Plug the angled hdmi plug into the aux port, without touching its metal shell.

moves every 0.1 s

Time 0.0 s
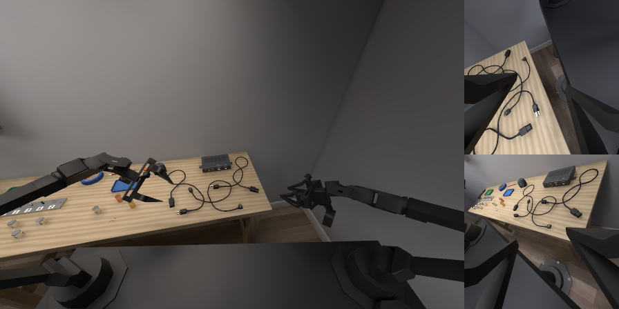C537 R548624350431556545564520574066 L442616344572569500468534412066

R499495501501500501500 L501495500501500499466
L506499500501499498500
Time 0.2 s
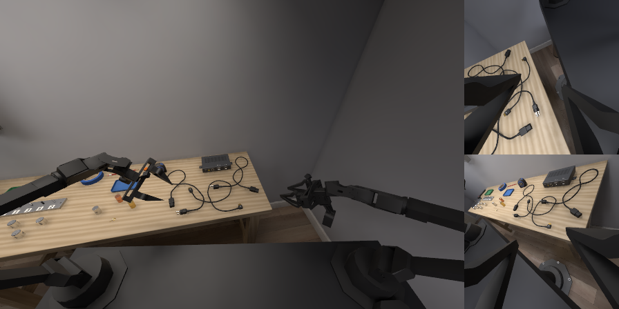C537 R548624350431556545564520574066 L442616344572569500468534412057

L515504499500497496500
L528512500500493492500
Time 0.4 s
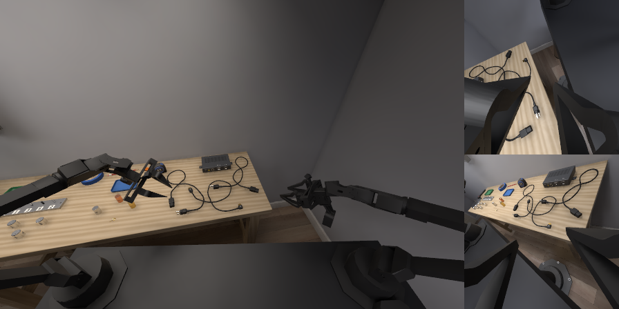C537 R548624350431556545564520574066 L444616344574568502470535411032

L540520501499489489500
L550526506498482487500
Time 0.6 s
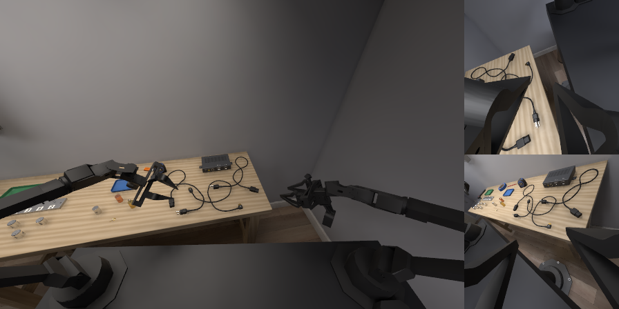C537 R548624350431556545564520574066 L450619345577563506478537410032

L556529511498474487500
L557528521498466488500
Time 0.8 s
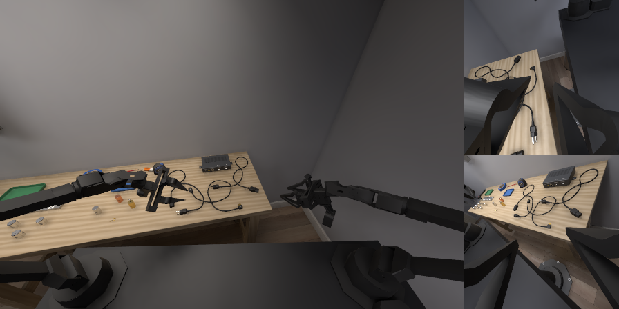C537 R548624350431556545564520574066 L459624347580557517493537407032

L554523531499459489500
L549519540499454491500
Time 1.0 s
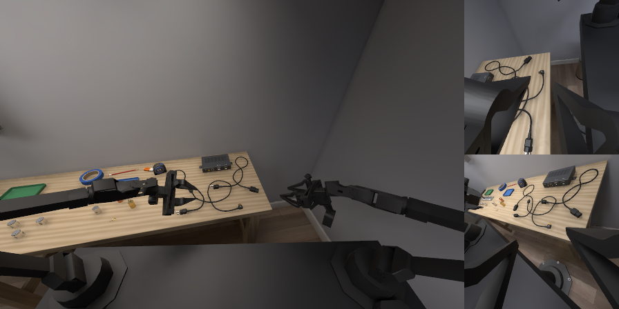C537 R548624350431556545564520574066 L468627352578553534516536408032

L543518544498449493500
L542515545498445493500
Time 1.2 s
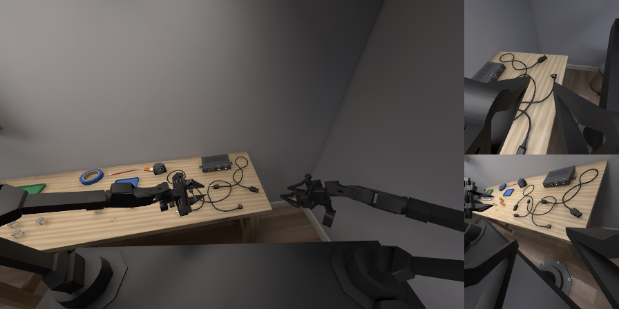C537 R548624350431556545564520574066 L474630360567551554542534416032

L541514543497442493500
L543516535496441492500
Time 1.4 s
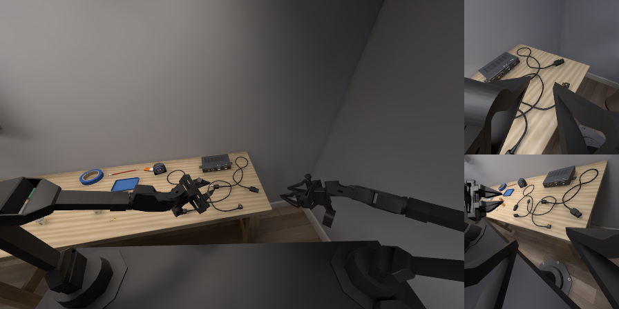C537 R548624350431556545564520574066 L480633367549549572568530433032

L546519524495440491500
L550527511493442489500
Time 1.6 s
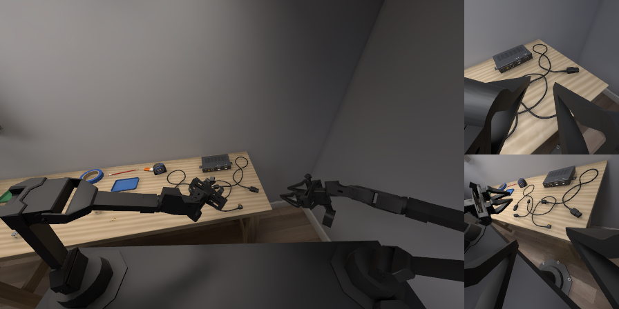C537 R548624350431556545564520574066 L487636371525550583588525459032

L552536500491444487500
L551546492489449485500
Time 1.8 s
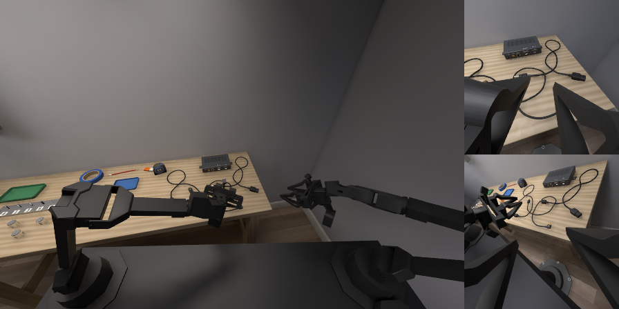C537 R548624350431556545564520574066 L494640372508552585596519479032

L547554487488455484500
L539556487488464485500
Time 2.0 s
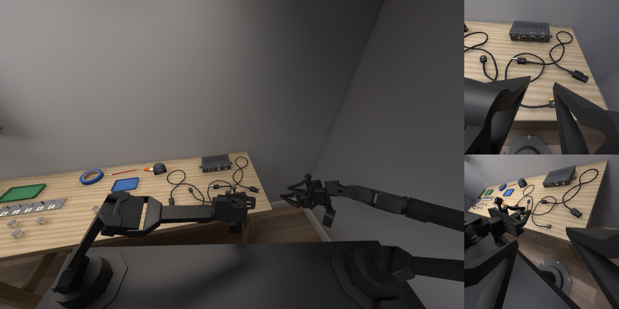C537 R548624350431556545564520574066 L503651370487559580599508510032

L531553490489472487500
L523544494491481489500
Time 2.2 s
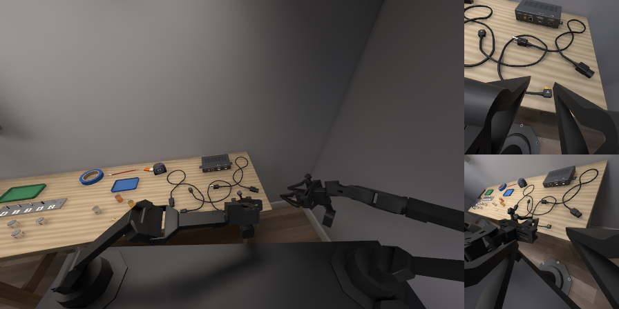C537 R548624350431556545564520574066 L507658369481563575598504521032

L517535496493487492500
L512524499495493494500
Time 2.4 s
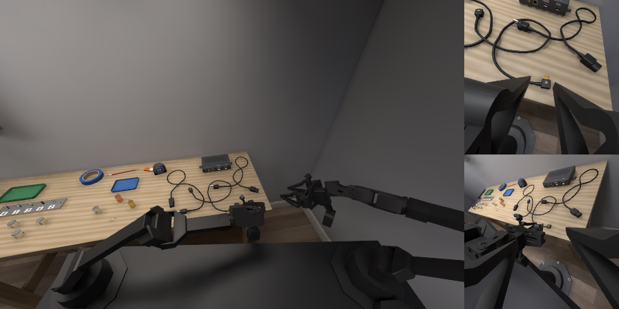C537 R548624350431556545564520574066 L510667367478568570595501530032

L507515500497496496500
L505506501498498497500
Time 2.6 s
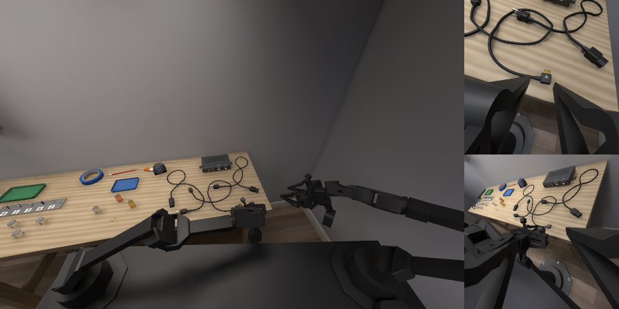C537 R548624350431556545564520574066 L511671367477570568595501531032

L503500501
hold
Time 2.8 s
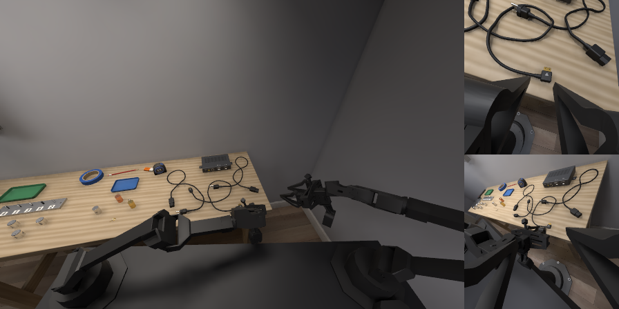C537 R548624350431556545564520574066 L511672367477570567595501532032

L502494502
hold
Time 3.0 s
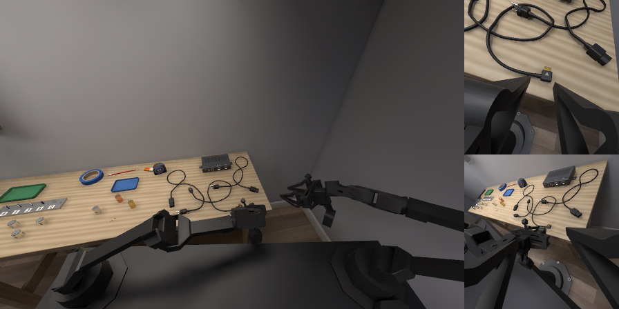C537 R548624350431556545564520574066 L511672367477571567595501532032

hold
L502493503
L504499509501501497500
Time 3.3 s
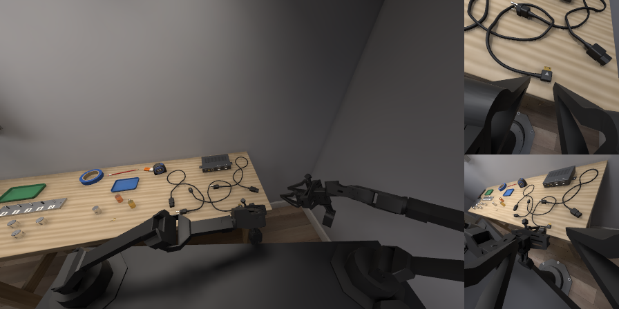C537 R548624350431556545564520574066 L511672367477571567595501532032

L505506515502503497500
L505513517502504498500
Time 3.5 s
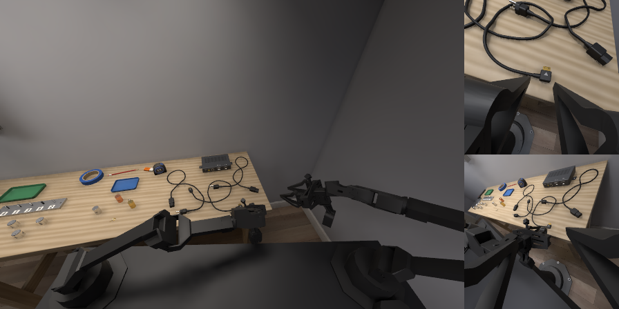C537 R548624350431556545564520574066 L511673368478571567595500531032

L502517515501504499500
L500515511501504501500
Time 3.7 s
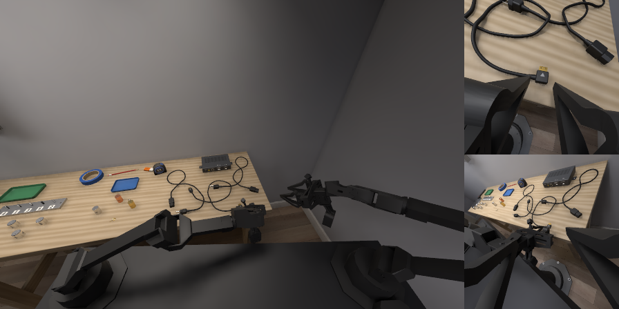C537 R548624350431556545564520574066 L512676370480571568596499529032

L500510508
L500504506501502500500
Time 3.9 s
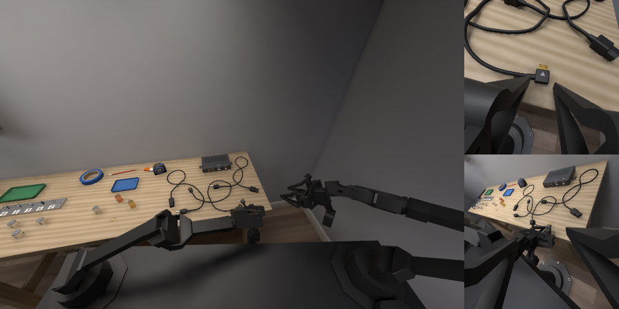C537 R548624350431556545564520574066 L512680371481571568596500527032

L500499505
hold
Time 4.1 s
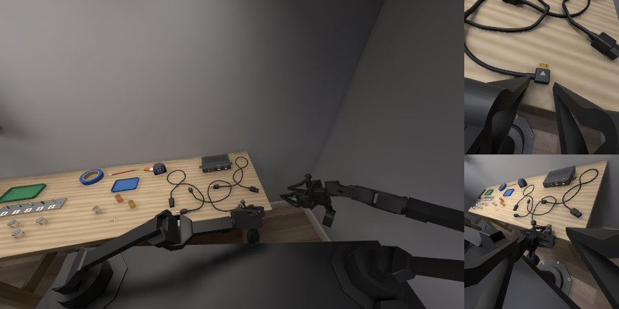C537 R548624350431556545564520574066 L512681372481570568596500527031

L500496504500501499500
hold
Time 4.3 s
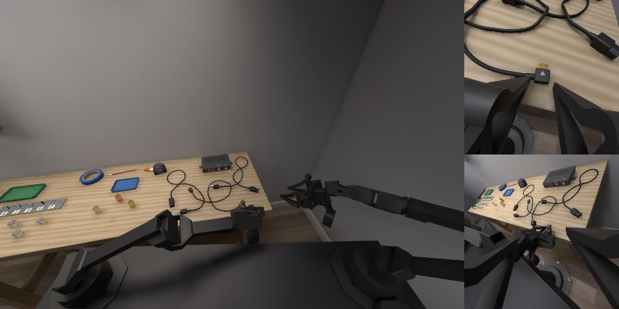C537 R548624350431556545564520574066 L512681372481570569597500526031

hold
L503481506500500496500
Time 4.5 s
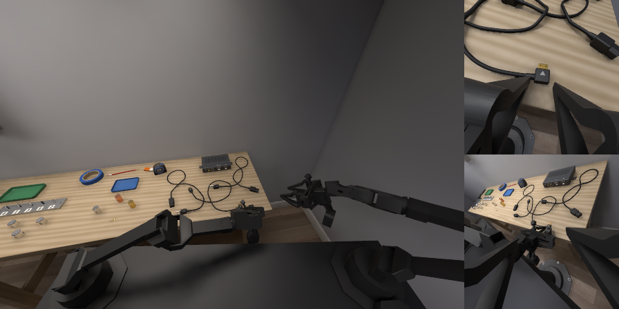C537 R548624350431556545564520574066 L512681372481570569597500526031

L505469507501499493500
L505465508
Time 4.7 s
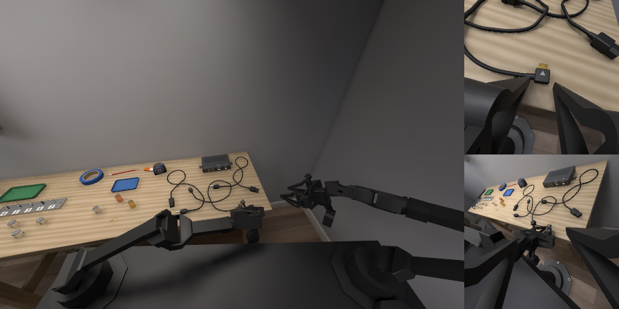C537 R548624350431556545564520574066 L512681372482570569597500526032

hold
L506465507502499493500
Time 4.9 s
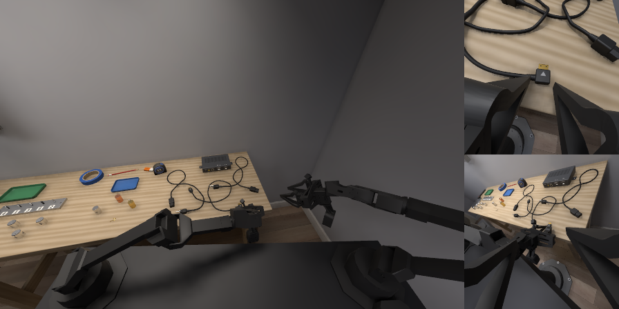C537 R548624350431556545564520574066 L511680372481570569597500526032

hold
hold
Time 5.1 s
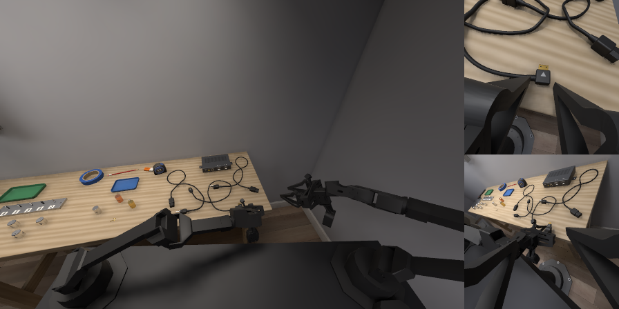C537 R548624350431556545564520574066 L511680373481570569596500526032

L508466504502500493468
hold
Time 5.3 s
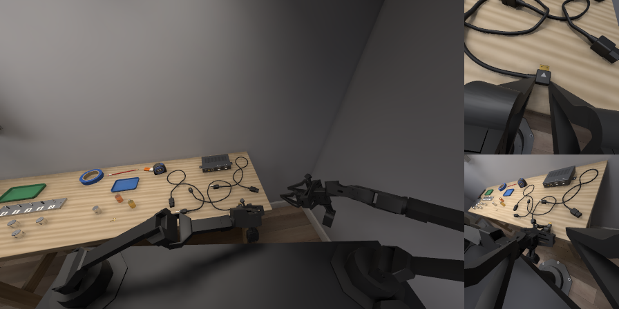C537 R548624350431556545564520574066 L511680373482570569596500526018

hold
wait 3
L506456506502501494500
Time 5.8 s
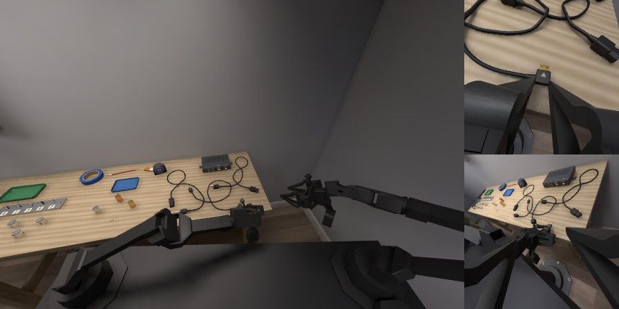C537 R548624350431556545564520574066 L511680373482570569596499526018

L503445510503502495500
L497431521505505497500
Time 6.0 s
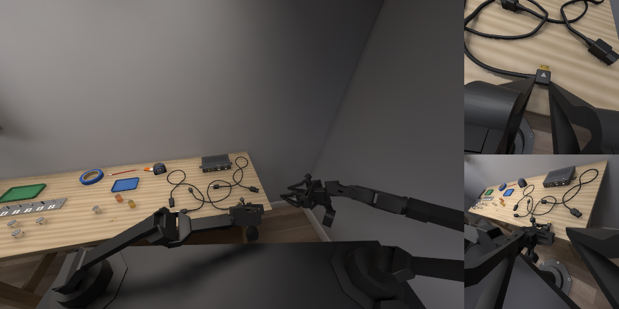C537 R548624350431556545564520574066 L511677373482570569597500525018

L489423534507507499500
L478426550510510503500
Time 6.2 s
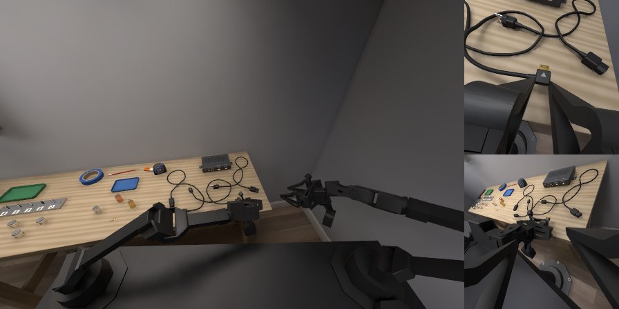C537 R548624350431556545564520574066 L509670378483568571598502521018

L468434563512511505500
L461447571511511505500
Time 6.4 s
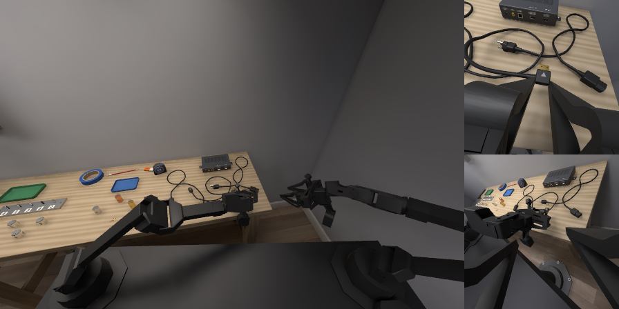C537 R548624350431556545564520574066 L505666384484565574599506516018

L457461575508509503500
L456484575502505498500
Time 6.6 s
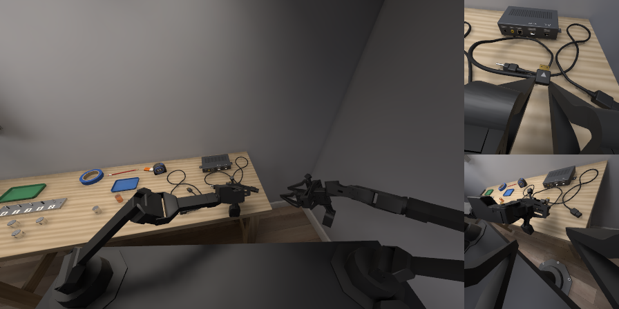C537 R548624350431556545564520574066 L498664395485562577599510511018

L457505573497501494500
L464511567496498490500
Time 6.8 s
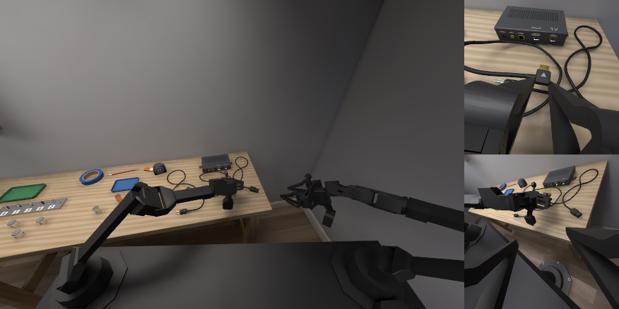C537 R548624350431556545564520574066 L491667406487564576599510509018

L470512560496496489500
L479513549498496492500
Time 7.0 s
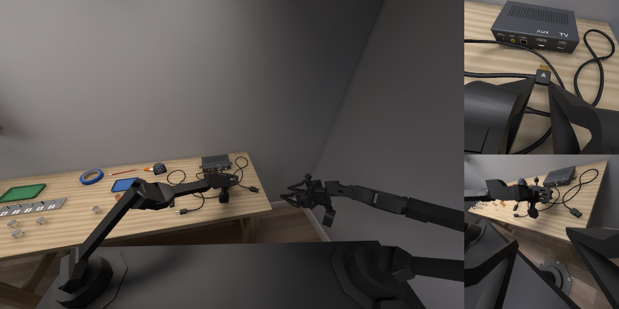C537 R548624350431556545564520574066 L485671418489567573599504512018

L486511538500497494500
L492505528501498495500
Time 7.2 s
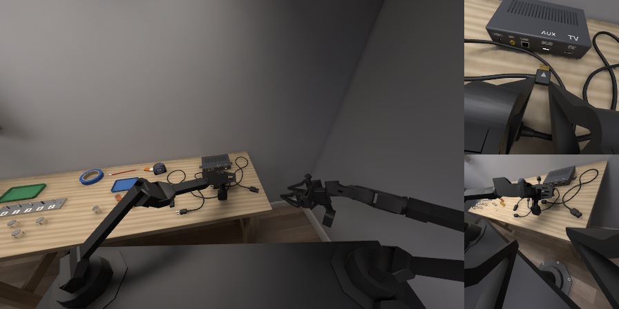C537 R548624350431556545564520574066 L482674423489568572599502514018

L497501520
L499497514
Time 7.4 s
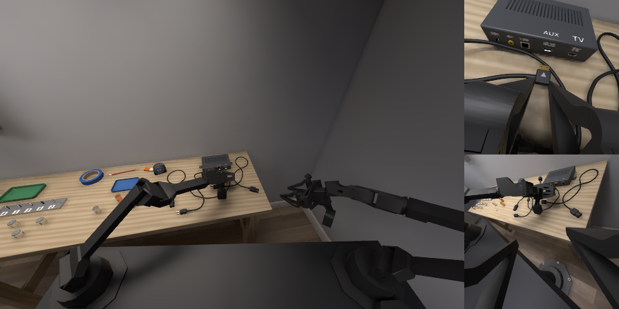C537 R548624350431556545564520574066 L482675425489568572599500515018

L501494510502500498500
hold
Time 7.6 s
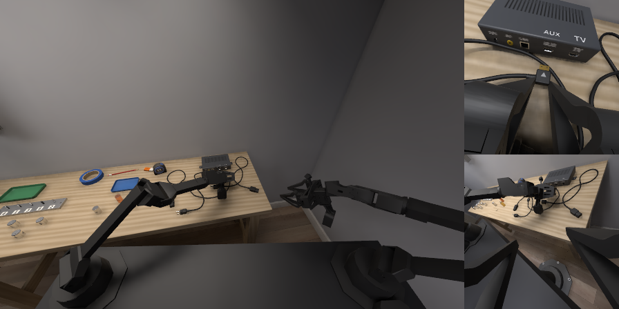C537 R548624350431556545564520574066 L481676426489568572599500515018

hold
hold
hold
